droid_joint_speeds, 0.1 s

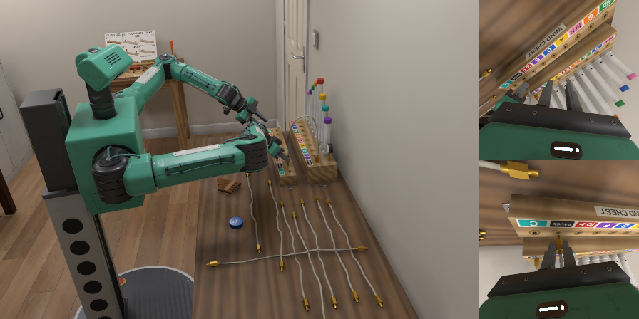R joints 92 2 -107 81 48 -64 85, 709 127 89, 68 12 -72, -18 98 -1, 15. L joints 111 58 -114 117 55 -55 18, 657 276 196, 71 -7 -70, 59 59 54, 26. Torso joints 526. Base. Camera 234 -1280 921, 17 86 -49, 97 -23 -6

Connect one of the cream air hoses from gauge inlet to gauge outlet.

[-0.03, -0.01, -0.01, -0.01, -0.03, 0.01, 0.02, 1.00, 0.00, 0.00, 0.00, 0.00, 0.00, 0.00, 0.00, 0.76, 0.000, 0.000, 0.000, 0.00]
